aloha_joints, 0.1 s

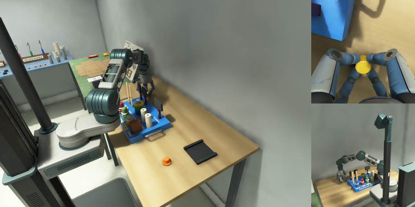R joints 12 -58 56 61 0 63 -17, 576 330 23, 0 0 -100, 46 89 0, 25, tips 0 -22 156, 23 0 156, 0 22 157, -22 0 156. Torso joints 573. Base. Camera 132 -776 676, 35 77 -53, 88 -46 -8
[0.210, -1.011, 0.975, 1.065, -0.001, 1.106, -0.290, 0.16, 0.000, -0.022, 0.156, 0.023, 0.000, 0.156, 0.000, 0.022, 0.157, -0.022, 0.000, 0.156, 0.573, 0.000, 0.000, 0.000]

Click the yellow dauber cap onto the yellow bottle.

[0.206, -1.006, 0.950, 1.064, -0.001, 1.132, -0.291, 0.07, 0.000, -0.002, 0.145, -0.010, 0.000, 0.136, 0.000, -0.011, 0.135, 0.012, 0.000, 0.135, 0.573, 0.000, 0.000, 0.000]
